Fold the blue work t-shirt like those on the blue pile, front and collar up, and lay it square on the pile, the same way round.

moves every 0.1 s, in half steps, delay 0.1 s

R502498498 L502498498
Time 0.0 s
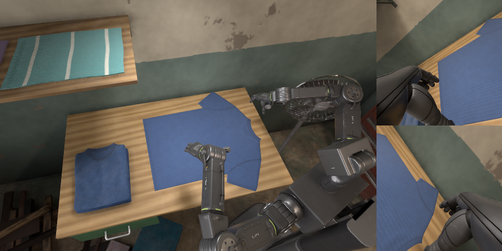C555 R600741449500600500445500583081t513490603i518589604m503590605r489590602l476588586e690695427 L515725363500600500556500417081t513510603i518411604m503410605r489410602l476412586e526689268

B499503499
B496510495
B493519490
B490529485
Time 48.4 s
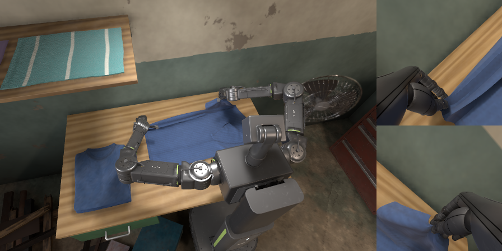C555 R556767486497599514478486597000t511536605i519543606m501543606r489538602l476540592e634705437 L439788448497599517522517404000t513466605i519456606m502460606r489462602l476460592e441727346

L494496538 B485501500
L492498538e507494543 B484500500
L492498540 B484500500
L494496540 B484501500
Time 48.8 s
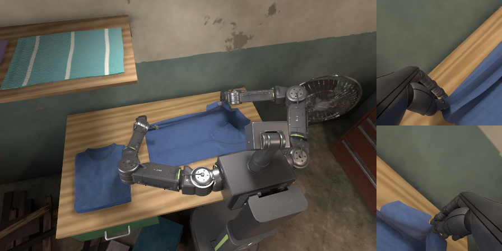C555 R558767479497599514478486597000t511536605i519543606m501543606r489538602l476540592e636705430 L439788448496599516522517404000t513466605i519456606m502460606r489462602l476460592e444726346

L493496542 B484501500
L492500540 B483500500
L492498538 B484500500
L494496538 B485501500
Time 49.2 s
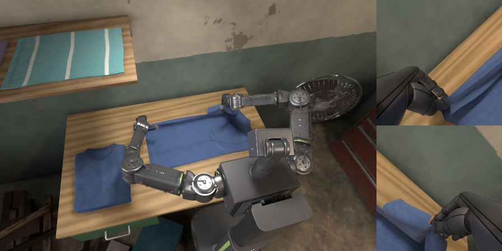C555 R559767472497599514478486597000t511536605i519543606m501543606r489538602l476540592e637705423 L439788448496599516522517404000t513466605i519456606m502460606r489462602l476460592e447727346

L494496538 B486501500
L494498536 B486500500
L494498532 B487500500
L496496528 B489500500
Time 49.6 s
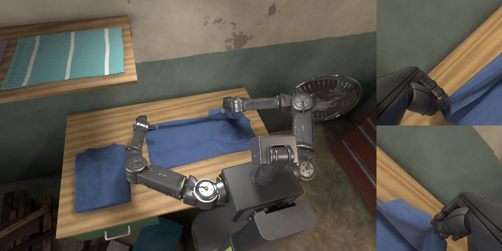C555 R561767466497599514478486597000t511536605i519543606m501543606r489538602l476540592e639705417 L439788448496599516522517404000t513466605i519456606m502460606r489462602l476460592e451727346

L497496524 B490500500
L497498522 B491501500
L499498518 B493501500
L497498514 B495500500
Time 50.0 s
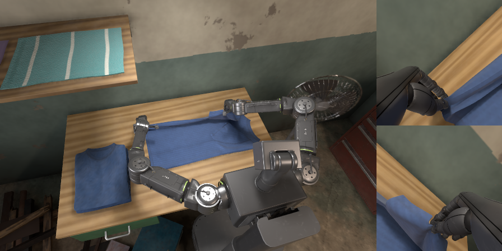C555 R562767462497599514478486597000t511536605i519543606m501543606r489538602l476540592e639705414 L439788448496599517522517404000t513466605i519456606m502460606r489462602l476460592e453728347

B496500500
L502498506
hold
hold
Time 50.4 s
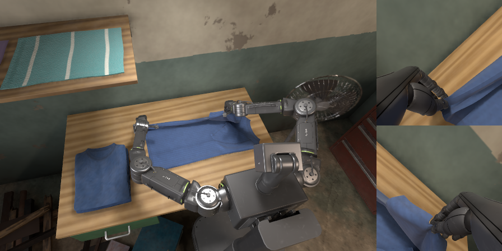C555 R562767461497599514478486597000t511536605i519543606m501543606r489538602l476540592e640705413 L439788449496599517522517404000t513466605i519456606m502460606r489462602l476460592e454729347

hold
hold
hold
hold
hold
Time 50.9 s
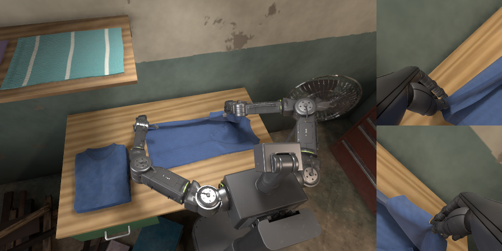C555 R562767461497599514478486597000t511536605i519543606m501543606r489538602l476540592e640705413 L439788449496599517522517404000t513466605i519456606m502460606r489462602l476460592e454729347

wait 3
R502500496
R505504490502500500500 L504498492502500500500
R505510482 L505500484504500500500
R508516472504500502500 L508500474506500502500
R508522464506500502500 L510502469508500502500
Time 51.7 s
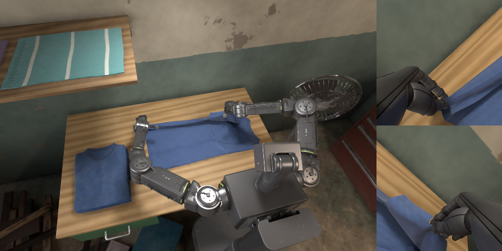C555 R562768460497599514478485596000t511536605i519543606m501543606r489538602l476540592e640705413 L439788448496598518522518404000t513466605i519456606m502460606r489462602l476460592e454729346

R510528461508500502500 L510502465510500503500
R511532457508500502500 L510506461512500503500
R511538453508500502500 L513506459512500503500
R509542452510500503500e502522504 L513508459514500503500
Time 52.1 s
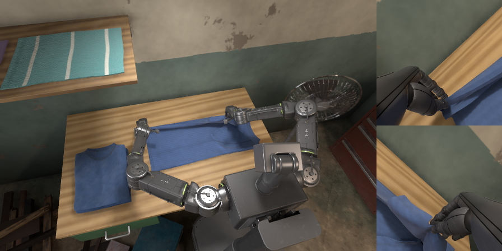C555 R564773453496598519478481596000t511536605i519543606m501543606r489538602l476540592e642709413 L440789442494597523522524405000t513466605i519456606m502460606r489462602l476460592e450729337

R511546453510500503500 L510510461514500503500
R511548455510500503500 L510512465514500503500
R509548458508500502500 L510514469514500503500
R508550462506500500500 L510514471512500503500
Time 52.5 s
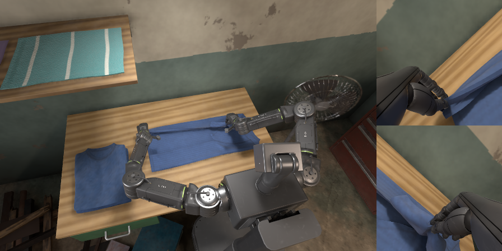C555 R565781446494597524479475595000t511536605i519543606m501543606r489538602l476540592e642713414 L441790437492595531521532408000t513466605i519456606m502460606r489462602l476460592e448732329

R508548466506500500500 L508514474512500503500
R506546468506500502500e488530505 L507514476512502503500
R506542472506500502500e492532504 L507514480510502501500
R505538476e490528501 L505514482508500500500t504469483e501518484
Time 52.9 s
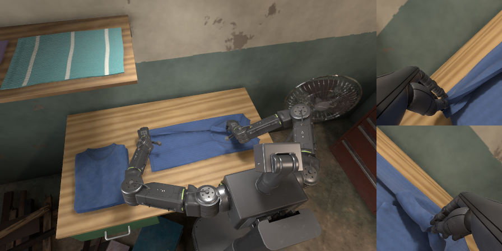C555 R566789441494596527479472594000t511536605i519543606m501543606r489538602l476540592e641719415 L442793433491592537521538410000t513466605i519456606m502460606r489462602l476460592e448736324

R505532482504500500500e492526502 L505512486508500500500e501512488
R505526486504500500500e492518502 L505508490e502510494
Le502510498
Ri497480490
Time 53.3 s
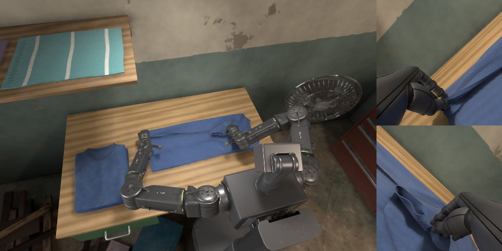C555 R566794438494595530479470593000t511536605i519543606m501543606r489538602l476540592e640722415 L443795431491591541520542411000t513466605i519456606m502460606r489462602l476460592e448738322

L502500498502500502500
R502500498
hold
hold
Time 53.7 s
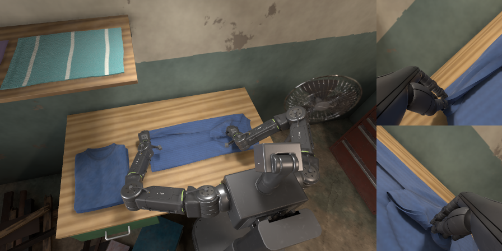C555 R566794438493595530479469593000t511536605i518544606m501543606r489538602l476540592e639723415 L443796431490591541520542412000t513466605i519456606m502460606r489462602l476460592e448738322

hold
Rt505529485i498483492m503493495r500503500l500502500 Lt503473486i497518492m502506496r500497500l499497501
Rt503509496i499499499m502504499r499512502l498511502 L502496498498500500500t501492496i499502499m501494500r499488502l497488502
R502498498498500500500t501484500i500517500m502519500r499524501l499524501 L502496498496500498500t500514500i499484500m501478501r499477501l498478501
R502498498496500500500t501474499i500520499m501523500r500523500l501525499 Lt499524500i499481499m500477500r499478500l502475499
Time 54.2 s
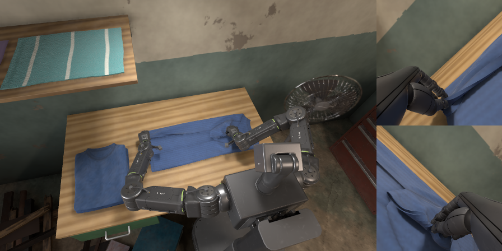C555 R566795438494595530479469593000t511537605i518547607m503547606r489546603l475547593e639723415 L443795431490591541520542412000t513466604i519454607m502456606r489454603l474453593e448738322

R502498498494500500500t501472499i499518499m501518499l502516498 L502498498496500498500t499526500i499479498m501483499r501486499
Rt500485499i500511499m500509499r501508499l502507499 L502496498494500500500t500514500i499488499m501490499r501492499
R502498498494500500500t500495500r501505499l501504499 L502496498492500500500t500504500i500495500r501494499l501497499
R504498498492500500500 L502496498490500497500
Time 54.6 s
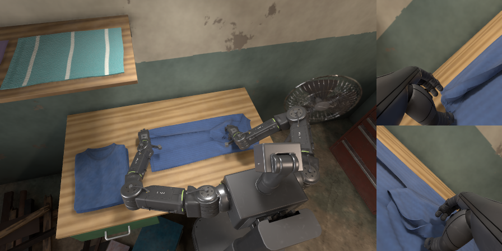C555 R566794437494596527479472594044t513510604i518567605m503568605r489566603l477568592e640722415 L443795431491592538521539410044t513490604i517432605m503434605r489435603l477432592e448736323

R504496500488500497500t500501500 L502498500484500497500t500499500l500499500
R504496500482500497500 L502496500478500495500
R504496500480500495500 L502496500474500494500
R506498500478500495500 L500496498474500494500
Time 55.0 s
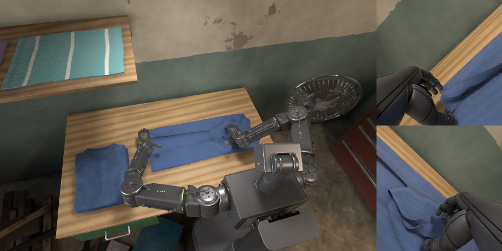C555 R566794437495598520478479595044t513511604i518568605m503568605r490568602l477570591e641720415 L443795431493595530521530407044t513489604i518432606m503432605r490432602l477430592e448733326

R506496500480500495500 L500496498474500494500e504470536
R506496500480500497500 L500496500474500494500
R504496500482500497500 L500496500476500495500
R504496500484498497500 L502496500480500495500
